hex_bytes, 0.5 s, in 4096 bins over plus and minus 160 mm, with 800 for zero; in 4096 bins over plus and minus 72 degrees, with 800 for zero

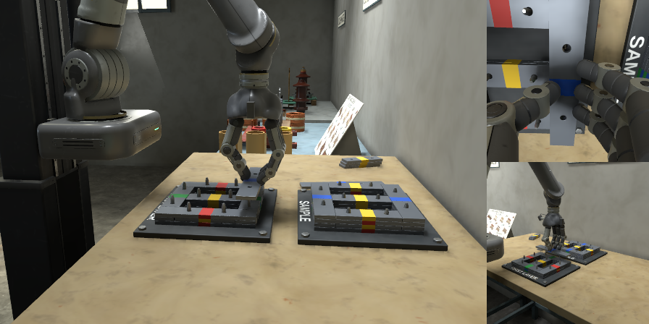R 23 237 892, 1 100 0, 99 -1 -14, 15, tips 0 -21 176, 30 18 178, 0 18 178, -30 18 178. Base. Camera 334, 0 24 97, 100 1 0

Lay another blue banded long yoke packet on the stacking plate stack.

7D67DB8368068027E2FF3800800800800800800800800800800800800800800800
